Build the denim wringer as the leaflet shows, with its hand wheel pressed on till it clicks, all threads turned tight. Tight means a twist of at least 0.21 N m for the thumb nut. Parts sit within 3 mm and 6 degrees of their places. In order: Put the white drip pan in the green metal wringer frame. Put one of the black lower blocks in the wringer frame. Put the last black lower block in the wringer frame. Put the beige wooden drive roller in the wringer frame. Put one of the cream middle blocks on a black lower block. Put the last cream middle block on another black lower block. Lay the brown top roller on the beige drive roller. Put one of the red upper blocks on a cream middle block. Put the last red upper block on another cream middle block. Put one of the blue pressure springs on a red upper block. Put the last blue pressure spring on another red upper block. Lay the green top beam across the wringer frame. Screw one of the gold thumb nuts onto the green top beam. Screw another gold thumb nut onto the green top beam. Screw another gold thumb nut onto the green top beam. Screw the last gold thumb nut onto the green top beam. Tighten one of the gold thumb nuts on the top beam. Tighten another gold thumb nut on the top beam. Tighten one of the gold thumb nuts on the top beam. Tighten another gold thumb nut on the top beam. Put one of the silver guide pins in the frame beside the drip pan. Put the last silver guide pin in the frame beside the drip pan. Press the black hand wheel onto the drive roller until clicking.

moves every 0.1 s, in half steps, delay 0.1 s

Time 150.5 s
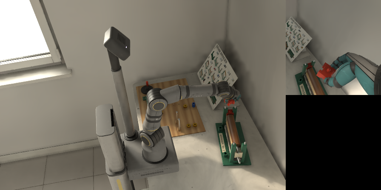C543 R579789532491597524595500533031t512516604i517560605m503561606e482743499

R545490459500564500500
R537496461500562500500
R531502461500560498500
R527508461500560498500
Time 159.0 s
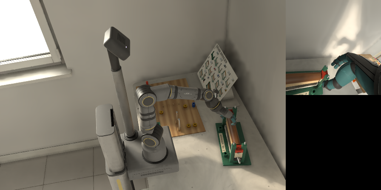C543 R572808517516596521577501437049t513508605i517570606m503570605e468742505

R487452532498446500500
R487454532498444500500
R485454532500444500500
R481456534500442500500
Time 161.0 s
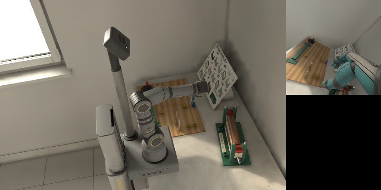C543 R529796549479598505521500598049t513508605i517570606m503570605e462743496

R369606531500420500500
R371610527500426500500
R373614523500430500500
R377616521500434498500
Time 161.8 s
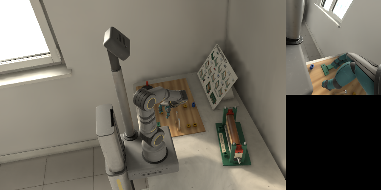C543 R487831559484598487441501581049t513508605i517570606m503570605e469742501

R396630513502446500500
R404628512502448500500
R418624510502450500500
R438606506502462500500
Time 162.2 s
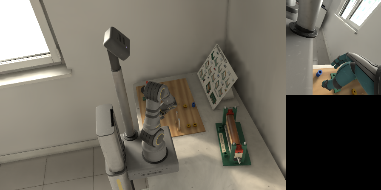C543 R468855562489598483416500555049t513508605i517570606m503570605e481745517

R460582503502476500500
R480550499
hold
hold
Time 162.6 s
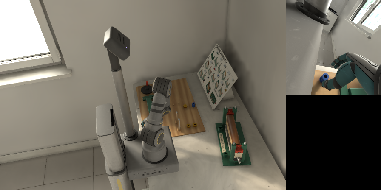C543 R460869563492598482408500540049t513508605i517570606m503570605e489753532

hold
hold
R504498500t500502500i500499500m500499500
R504498500502498500500t500507500i500496500m500498500
Rt500502500i500499500m500499500
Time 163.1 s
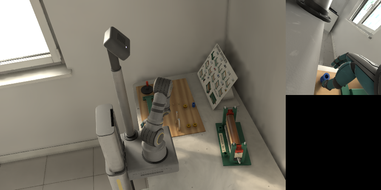C543 R459871563492598482408500539047t513509605i517569606m503569605e490754532

Rt500499500i500501500
Rm500501500
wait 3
R502498498500502498500
hold
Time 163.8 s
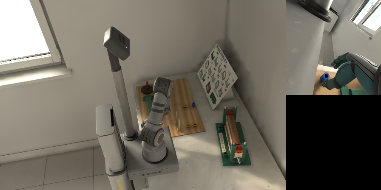C543 R460871563492598483408500539047t513510605i517569606m503569605e490754532

R500498498
hold
hold
hold
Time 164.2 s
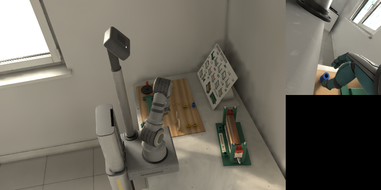C543 R460871563493598483408501539047t513510605i517569606m503569605e490754532

R502500498500500502500
R500500498
hold
hold
hold
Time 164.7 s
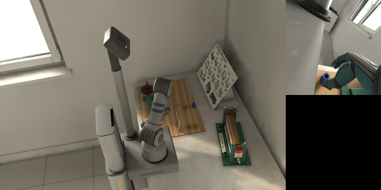C543 R460871563492598483408500539047t513510605i517569606m503569605e490754532

hold
R502498498
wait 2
R502502500490486504500t500505500i500496500m500495500
R502508502482472506500
R502512502476462507500i500495500m500495500
R502514502476462505500t500504500i500495500m500495500
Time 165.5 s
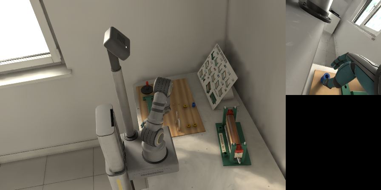C543 R459872563492597477405500532040t513513605i517566606m503565605e490755534

R502522500482474504500t500503499i500497499m500499500
R502530500490484502500t500509499i500494499m500497500
R502534498t500501500i500499500m501500500
R502532498t500505500i500496500m500497500
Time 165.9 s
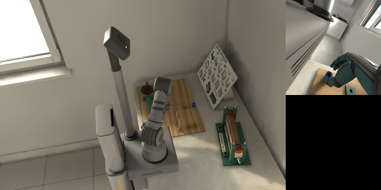C543 R460875563494594466402500518032t513518604i517562605m503563605e490761542

R502522498t500498500i500501500m500499500
R502512498t500498500
Rm500501500
hold
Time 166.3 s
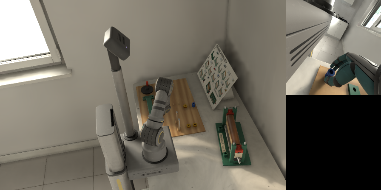C543 R460879563494594466401500517030t513518604i517561605m503561605e492765545

hold
Rt500503500i500498500m500497500
Rt500505500i500496500m500495500
hold
Rt500504500i500496500m500495500
Rt500504500i500497500m500495500
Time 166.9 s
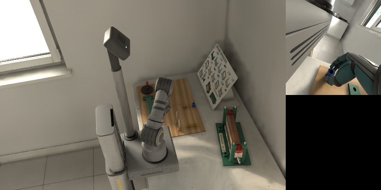C543 R460879563494594466401500517024t513521604i517558605m503557605e492765545

Rt500504500i500496500m500495500
Rt500504500i500496500m500495500
Rt500499500i500496500m500501500
Ri500496501m500501500
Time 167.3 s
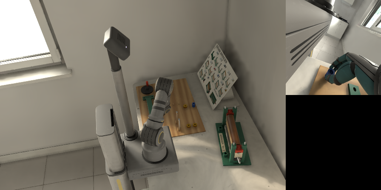C543 R460879563494594466401500517017t513524605i517554605m503553606e492765545

Rt500504499i500499500m500498499
Rt500511497i500497498m500495498
Rt501512497i500497498
Rt501512497i500495498m500495499
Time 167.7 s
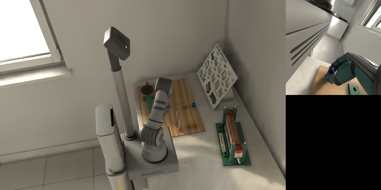C543 R460879563494594466401500517015t513524604i518552605m503553605e492765545

Ri500494498
Rt500511497m501494498
hold
hold
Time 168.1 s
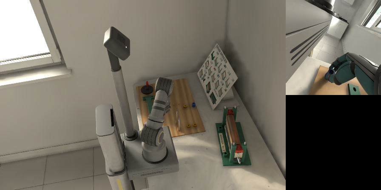C543 R460879563494594466401500517014t514526604i518552605m503553606e492765545

R500498498
R500494498
R500478500
R502460500500502500500t500512496
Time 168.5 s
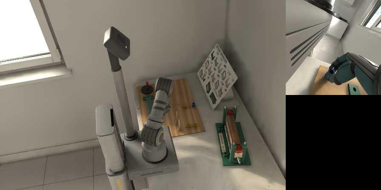C543 R460879563494594466401500517014t514526604i518552605m504553606e492765545

R508436504i499494498
R518420506
R544400513t500513496i499493498m500493497
R570388520500502502500
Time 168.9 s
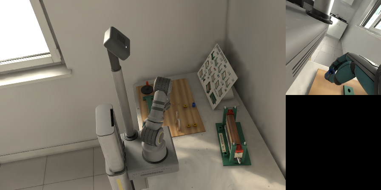C543 R461871563494594466402500518014t514526604i518552605m504553606e489759540

R595380522500510502500t500514496i500492498
R612380519500522502500t500515495i500492497
R626382511498542500500
R634388503498560500500
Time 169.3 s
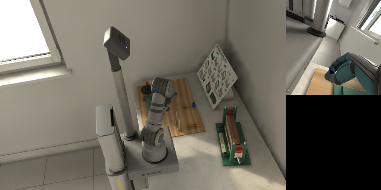C543 R473853567492594467402499522013t514526604i518552605m503553605e488751529

R638394494498578500500
R640400486500588500500
R639408478500594500500
R635416469500596500500
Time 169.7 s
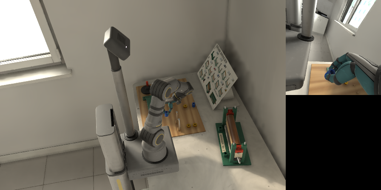C543 R494835567481594472417500556013t513526604i518551604m503553605e487747518

R629426461500598500500
R623432455500598500500
R617440449500598500500
R613448445500596500500
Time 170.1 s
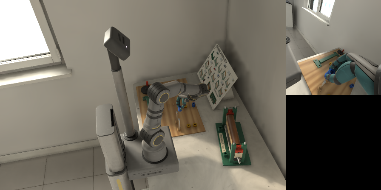C543 R515823562469594486458500591013t513526604i518551604m503553605e484744509

R608454441500596500500
R604460439500596500500
R598466433500598500500
R594472430500598500500
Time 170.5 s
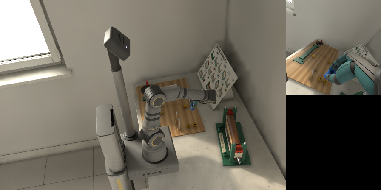C543 R532815554466594504511500599013t513526604i518551604m503553605e479743504

R590476426500598500500
R586482424500596498500
R582486422500596498500
R578492420500596498500
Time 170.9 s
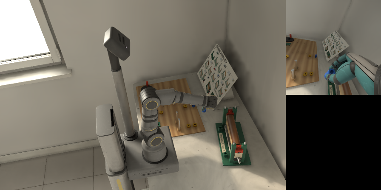C543 R547811543472594521561500579013t513526604i518551604m503553605e473742499

R574496420500596500500
R570500420500594500500m501492497
R564504424498590500500
R556506429498582498500
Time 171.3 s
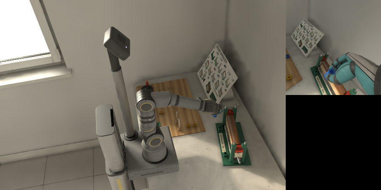C543 R559810530487594533593500537013t513526604i518551604m503553605e468742498

R548508435498572498500
R541510443500564498500
R535510449500558500500
R531512455500552500500
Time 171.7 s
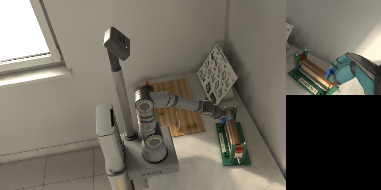C543 R568811520502594534600500495013t513526604i518551604m504553605e467742499

R527512459500548500500
R525512461500544500500
R523512463500542500500
R523510463500540500500
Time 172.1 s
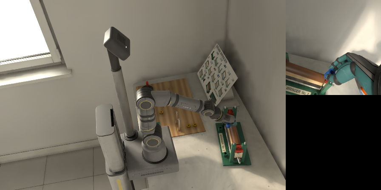C543 R572813513510594533596500470013t513526604i518551604m504553605e469742501

R521512465500540500500
R521512465500540500500
R519514464500540500500
R519516464500540500500
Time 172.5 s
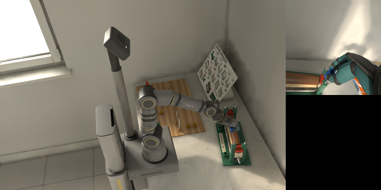C543 R576815507518594529585500448013t513526604i518551604m504553605e472742502

R519516464500542500500
R521518461500546500500
R523520457500552498500
R525526451500558498500
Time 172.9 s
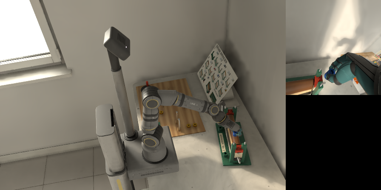C543 R579818501524594524571500430013t513526604i518551604m504553606e476742502

R527532445500568498500
R529540443500578500500
R527544445498584500500
R525544451498584500500
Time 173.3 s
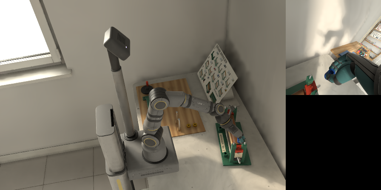C543 R583822492531594515542500409013t513526604i518551604m504553606e486744500

R521538465498570500500
R515528478500554498500i499493498m500491496
R508518490500534498500
hold
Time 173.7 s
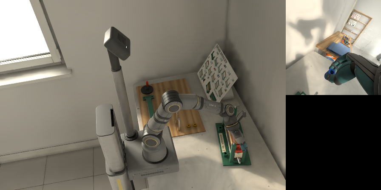C543 R587829485534594501502500400013t513526604i518551604m504553605e500749499

hold
hold
hold
B500504500
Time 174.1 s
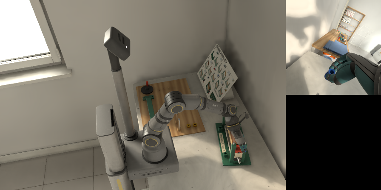C543 R588830485535594498495500400013t513526604i517552605m504552605e502751499

B501517500
B502532499
B503541499
B502537499
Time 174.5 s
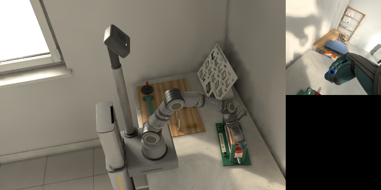C543 R587830490535594498495500400013t513526604i517552605m504552605e502750505

B501524500
hold
hold
hold
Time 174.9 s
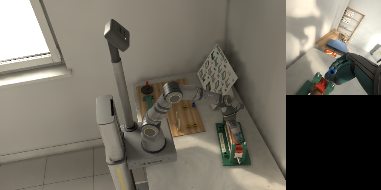C543 R586830501535594498495500400013t513526604i517552605m504552605e501750516

hold
hold
hold
hold
R504506502498500510500
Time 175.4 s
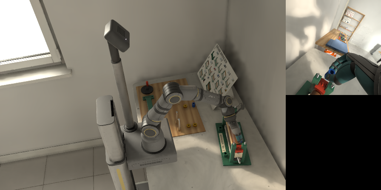C543 R586830501535594498495500400013t513526604i517552605m504552605e501750515

R506514506498498520500
R506530506498498520500
R504542504
R502552500
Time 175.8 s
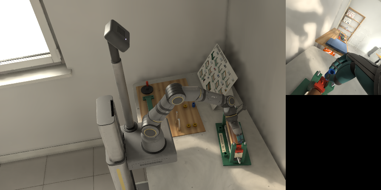C543 R587833502527596497495498400013t513526604i517552605m504552605e504752515

R500556500
R500550498
R500542498
R500532498
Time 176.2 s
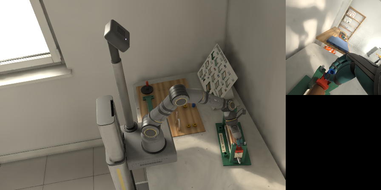C543 R587841502526597497496498400013t513526604i517552605m504552605e508755515

R500526500
R500518500
hold
hold
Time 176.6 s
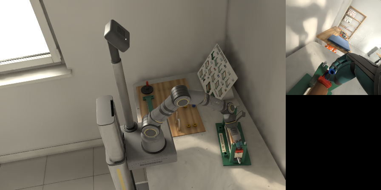C543 R587845502526597497496498400013t513526604i517552605m504552605e510757516

hold
Rt500507498i500496499m500495498
R502498498t499500500i500499500m500499500
R502496498t500499500i500501500m500501500
R502494500t500499500i500502500m500502500
R500486500t500499500i500503500m500503500
R500474500t500498500i500503500m500503500
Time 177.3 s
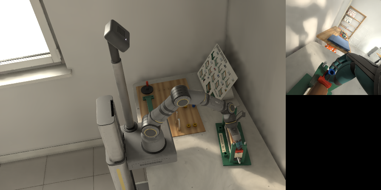C543 R587845502526597497496498400017t513524605i517553605m503554606e510757516

R494458498t500492500i500509500m500509500
R488444500500498500500t500487500i500514501m500513500
R480438504500486502500t499488500m500512500
R472436513500472504500i500507500
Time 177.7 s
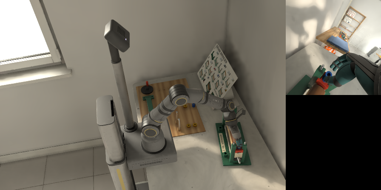C543 R586840502526597497496498400032t513517605i517562605m503562606e507755516

R455432535498448508500
R439428559498428510500
R426428578498414512500t500499500
R422436592496408512500
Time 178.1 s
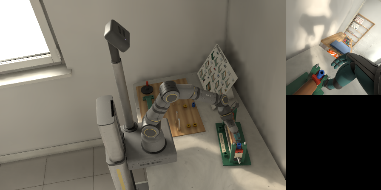C543 R580829507523597502519498402047t513510605i517569605m503569606e494747516

R424450600494408512500
R429464604492408512500
R433478608492408512500
R439488613492406510500
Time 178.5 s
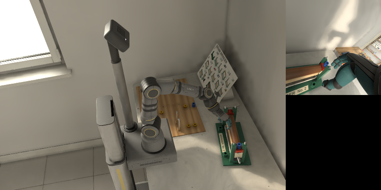C543 R567820522514599508564497423047t513509605i517569605m503570606e473742520

R443502619490404508500
R449512623490402506500
R453526627488402506500
R457536631488402504500
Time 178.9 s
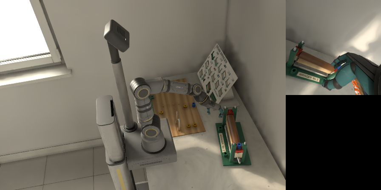C543 R558819541505600507594498466047t513509605i517569605m503570606e462743520

R461548635488402502500
R463556639488402500500
R467566641488402500500
R469574645488402498500
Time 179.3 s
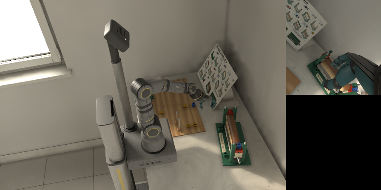C543 R551826562502600501598498520047t513509605i517569605m503570606e465742519

R471584645490402496500
R470590647490404494500
R473596645492406492500
R473600645494410492500
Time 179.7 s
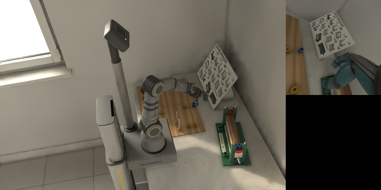C543 R546838584505600495574500568047t513509605i517569605m503570606e481744524

R473604641496412490500
R473606637498412490500
R475608623498416490500
R479604608500420492500
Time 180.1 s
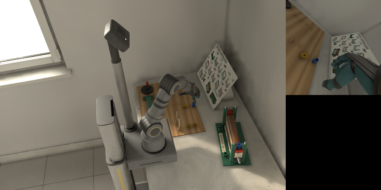C543 R542854607513599495532500595047t513509605i517569605m503570606e501753534

R486590576502436492500
R491568548502452494500
R497542522502472496500
hold
